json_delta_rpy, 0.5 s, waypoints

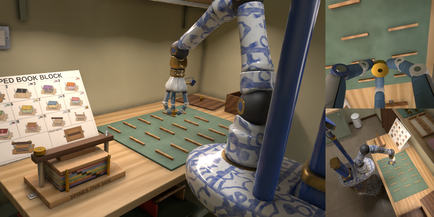R 447 -85 144, 1 -1 -100, -76 65 -1, 26, tips 0 -21 146, 19 11 146, -18 10 146. Base. Camera -265 772 508, 64 -71 -31, -72 -69 8

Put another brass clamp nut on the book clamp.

{"arm": {"position": {"x": -3.4, "y": 168.4, "z": 23.9}, "rotation": {"roll": 0.4, "pitch": 0.1, "yaw": 33.5}, "grip": 0.08, "thumb": {"thumb_x": 0.0, "thumb_y": 12.1, "thumb_z": -5.1}, "index": {"index_x": -14.9, "index_y": -8.0, "index_z": -7.0}, "middle": {"middle_x": 15.1, "middle_y": -9.8, "middle_z": -8.0}}, "base": {"forward": 0.1, "left": 0.1, "turn_left": 0.0}}
